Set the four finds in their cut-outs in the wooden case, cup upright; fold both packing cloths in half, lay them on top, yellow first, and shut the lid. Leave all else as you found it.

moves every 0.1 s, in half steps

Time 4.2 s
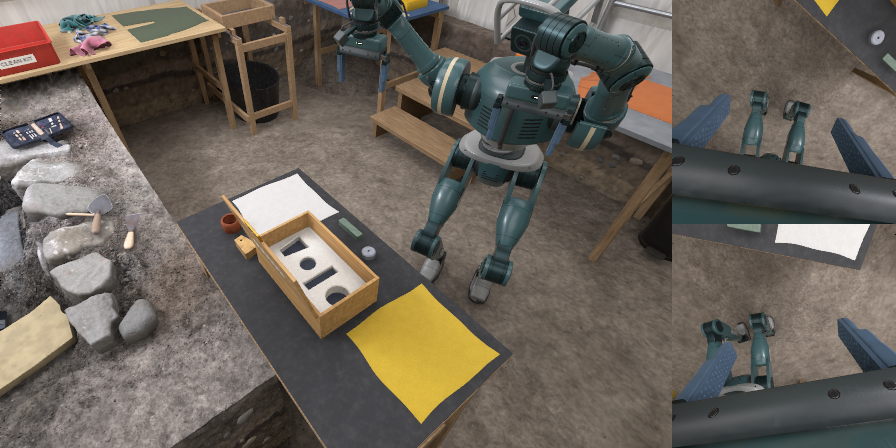C545 R513615502500600500413500550110e533586569 L592612427500600500413500549110e653585462

hold
B503500498
B511500493
B522501486
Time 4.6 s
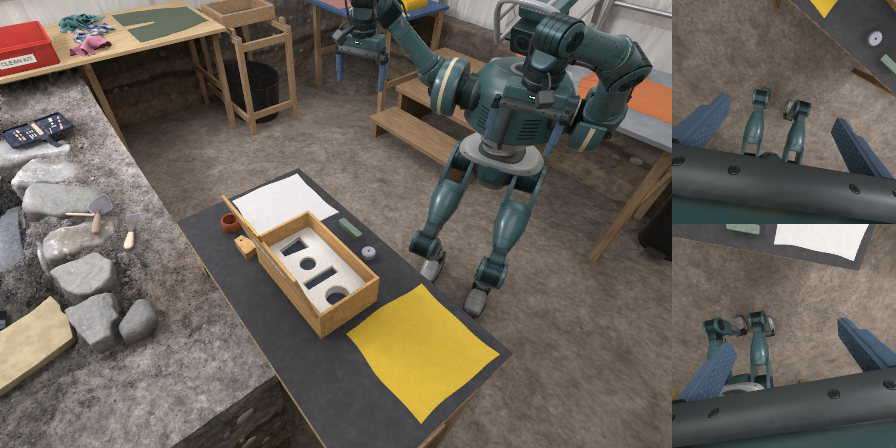C545 R512615502500600500414500551110e532586569 L590612425500600500413500550110e651585461

B533501479
B543501473
B551501468
B558501463
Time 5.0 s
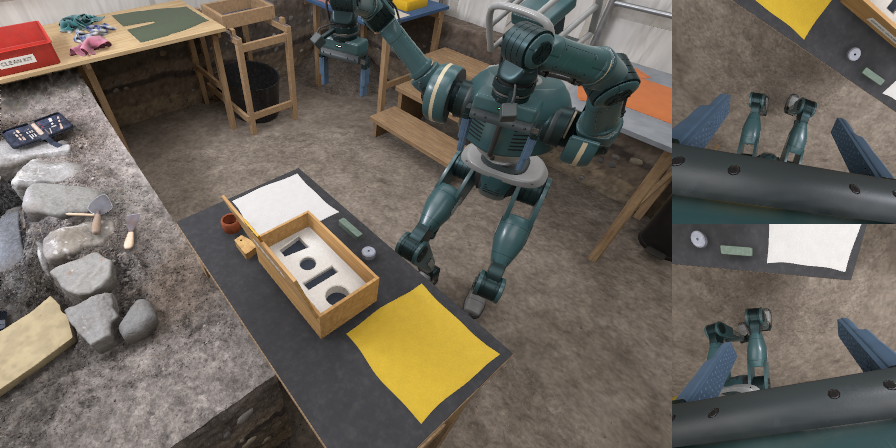C545 R499615496500600500418500558110e526586562 L570612413500600500418500557110e637585445

B563500460
B566500458
B567500457
B567500457
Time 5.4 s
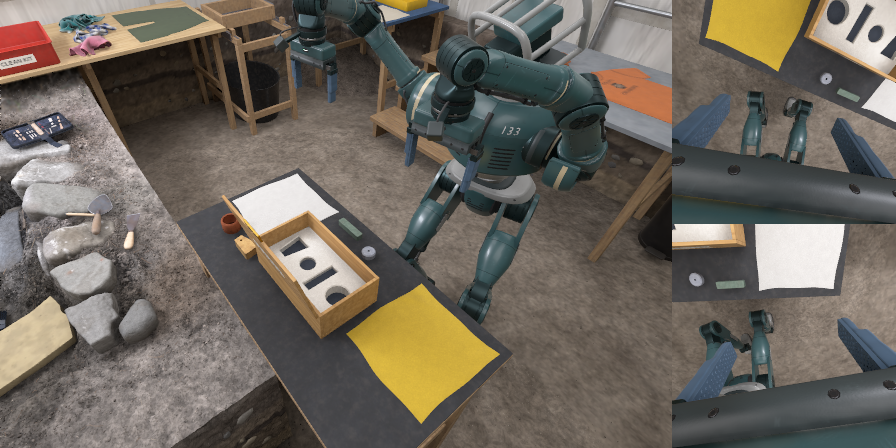C545 R480615490500600500426500568110e515586552 L540612399500600500426500567110e610585423

B565501458
B561501461
B555501465
B547500470
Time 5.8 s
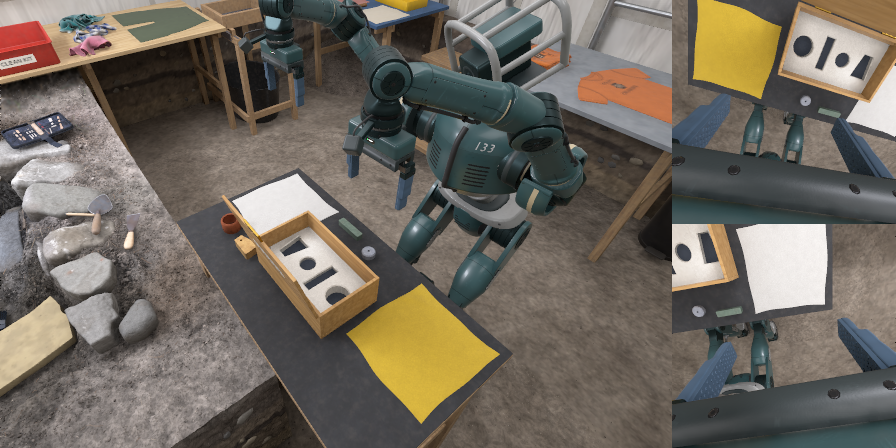C545 R462615487501600500434500576110e504586544 L511612389500600500434501575110e583585405

B538500475
B529501481
B518501488
hold
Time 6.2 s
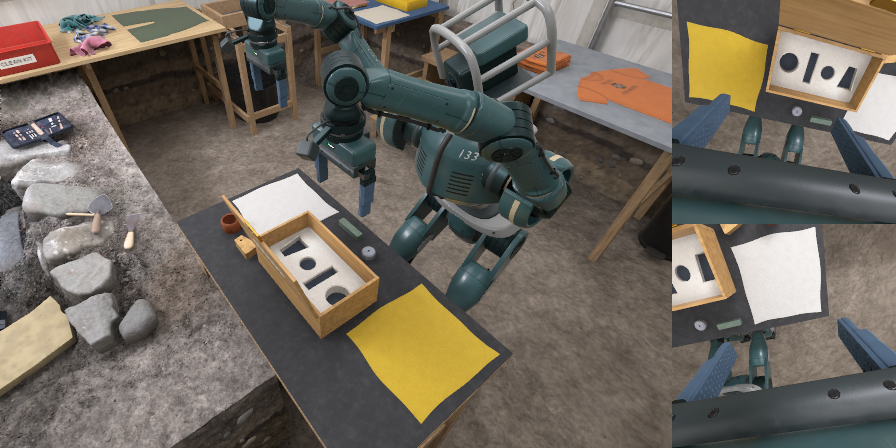C545 R454615486501600500438500579110e498586541 L499613386501600500437500578110e569585397

hold
hold
hold
hold
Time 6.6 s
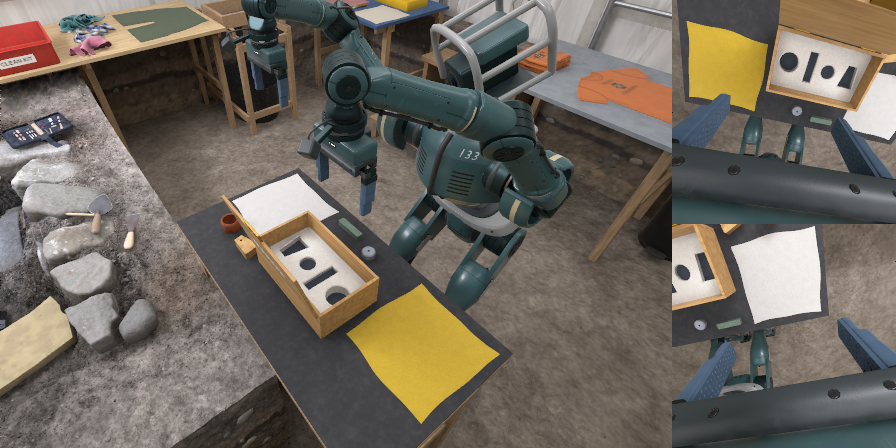C545 R455615486501600500438500579110e498586541 L499612386500600500437500578110e569585397

hold
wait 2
R498498504500502500500
R496496512497504501500
R493494521495506502500
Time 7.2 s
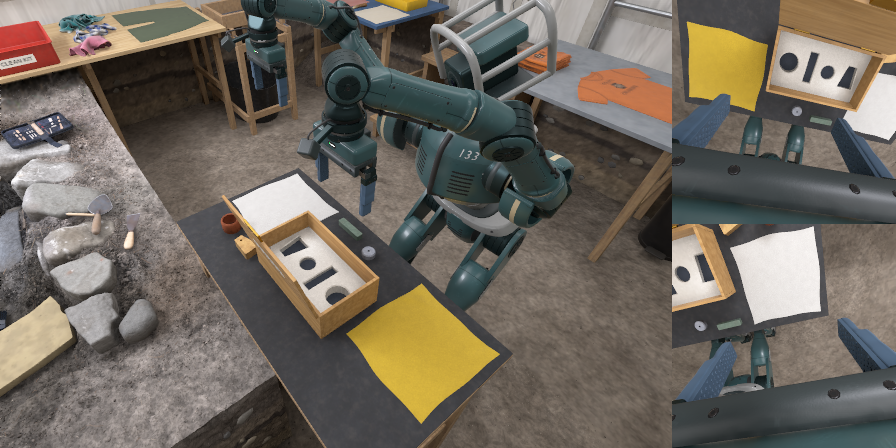C545 R454615487500600500439501579110e498587542 L499612386500600500437500578110e569585397

R492494532493510501500e509506525
R490492540491512500500e514506530
R488492545488514501500e516510535
R487494552487518500500e515516541
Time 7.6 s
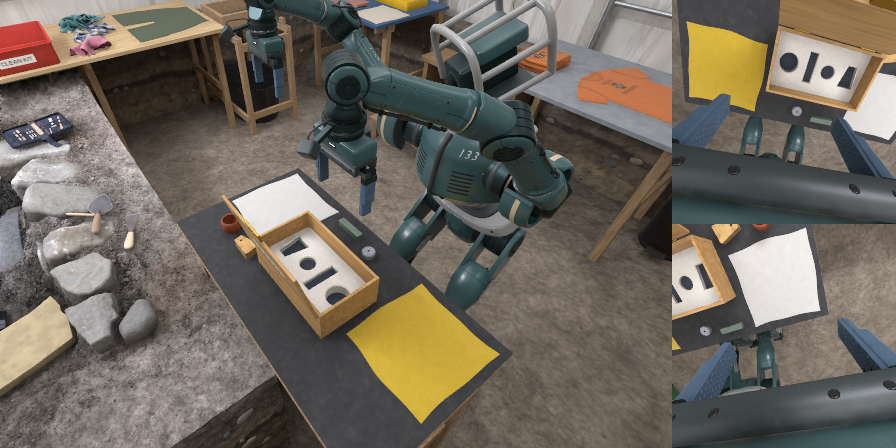C545 R452613495499600493446506584110e501588548 L499612386500600500437500578110e569585397

R487496559485520499500e514522546
R486500565482520500500e517528549
R485504569480520499500e516532551
R486508570479520496500e516538551
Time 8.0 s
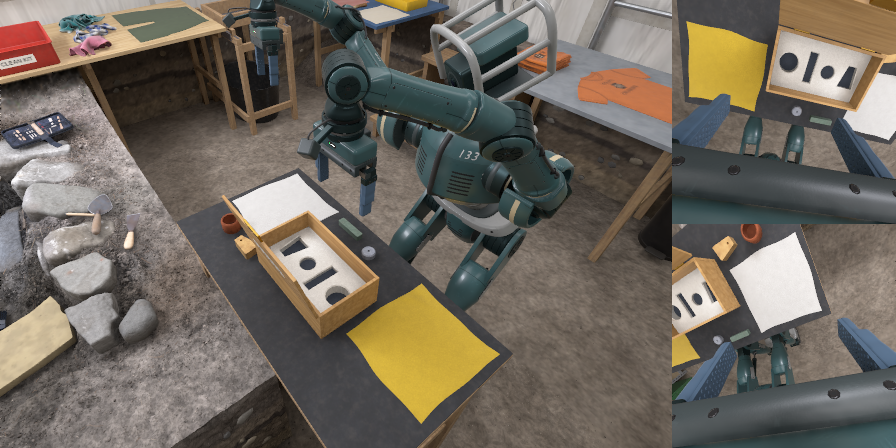C545 R449613509498598480459518590110e504594559 L499612386500600500437500578110e569585397

R487516568478520495500e513544552
R487524563476520494500e511552548
R486530558474518493500e510556546
R485538551473516491500e504562540
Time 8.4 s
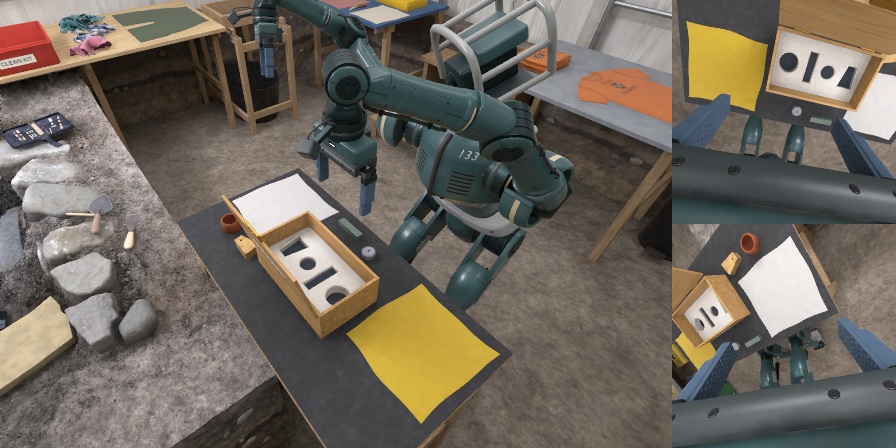C545 R447618522498593462473536589110e507605569 L499612386500600500437500578110e569585397

R486544540472512488500e498566535
R483548527472510488500e491570527
R482550513474508489500
R480552499475504487500
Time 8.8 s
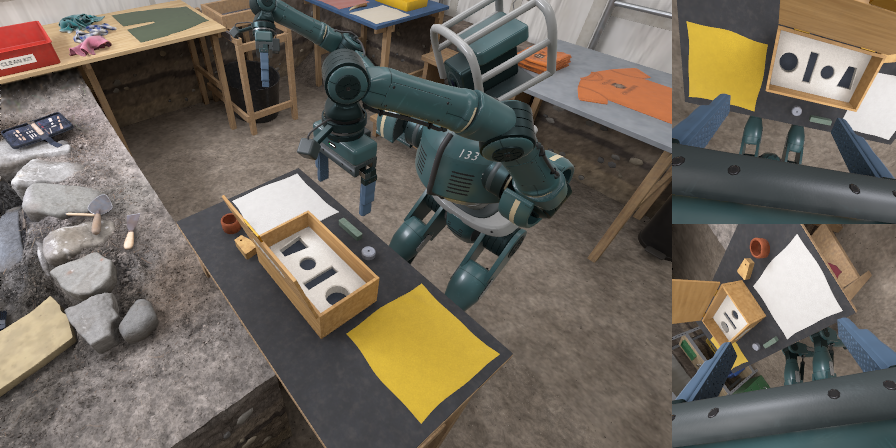C545 R443628528501583444484556582110e505620576 L499612386500600500437500578110e569585397

R479556484479500489500e472566501
R472562472486496493500e466564491
R467570460494492499500e465558484
R462574451501490503500e461550475
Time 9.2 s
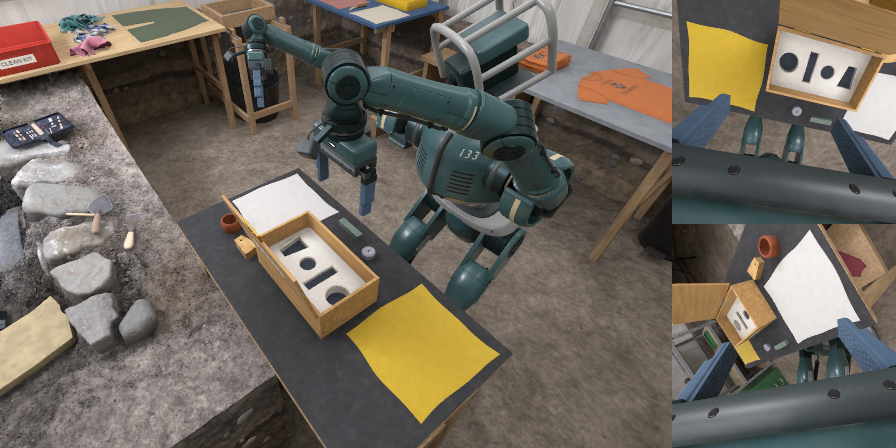C545 R437641523507575435485566574110e499634574 L499612386500600500437500578110e569585397

R462570442505488507500e458542469
R465562432510484512500e454536463
R469552425513482514500e456522459 Le501498498
R471540422514482516500e457510457
